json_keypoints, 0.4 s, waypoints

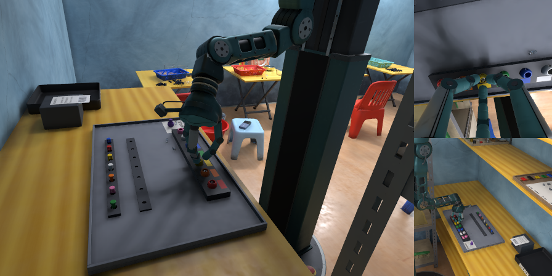R 367 54 51, 0 0 -100, -78 -63 0, 15, tips 0 -16 153, 13 8 152, -14 8 153. Base. Camera 671 536 394, -50 -74 -46, -84 54 5
{"arm": {"points": [366.9, 54.2, 171.1, 380.6, 64.8, 51.1, 353.7, 43.0, 51.1], "thumb": [0.0, -15.6, 152.6], "index": [13.2, 7.6, 152.5], "middle": [-13.9, 8.0, 152.6]}, "base": [0.0, 0.0, 0.000]}

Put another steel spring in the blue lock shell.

{"arm": {"points": [372.1, -38.4, 177.5, 389.5, -34.8, 57.5, 354.3, -42.4, 57.5], "thumb": [0.0, -16.5, 152.6], "index": [14.1, 8.6, 152.5], "middle": [-13.2, 7.5, 152.3]}, "base": [-0.1, 0.0, 0.000]}
